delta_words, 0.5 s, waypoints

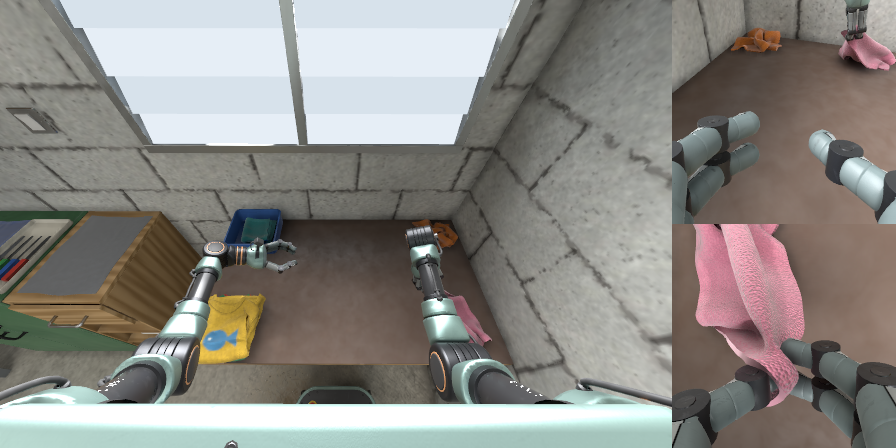R 322 732 330, 35 92 -19, -92 30 -24, 0, tips 0 -4 141, 12 6 144, -12 6 144. L -152 668 410, 92 34 20, 21 0 -98, 32, tips 0 25 146, 12 -24 146, -12 -24 146. Base. Head 0 50. Camera 858, 0 77 64, 100 0 0

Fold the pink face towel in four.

R left 30 up 30 away 30 tipaway 9 cw 17 tipleft 4t500521486i500481490m500483491 L up 1 away 1 tipaway 0 open 1t500500500i500500500m500501500 B500500500 E500500
